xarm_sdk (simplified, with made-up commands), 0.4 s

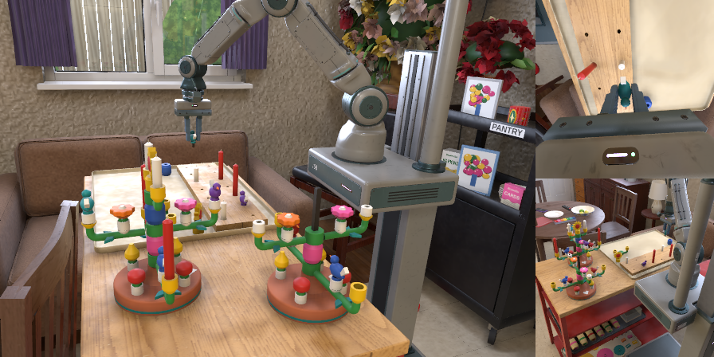R 516 -279 172, 1 0 -100, 100 5 1, 22. Base. Camera 741 1062 493, -33 -89 -32, -94 33 4
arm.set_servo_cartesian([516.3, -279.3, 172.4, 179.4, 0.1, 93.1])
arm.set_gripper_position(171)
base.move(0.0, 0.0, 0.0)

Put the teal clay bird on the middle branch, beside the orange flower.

arm.set_servo_cartesian([514.9, -163.3, 202.1, 179.9, -0.1, 93.6])
arm.set_gripper_position(3)
base.move(-0.1, 0.1, 0.0)
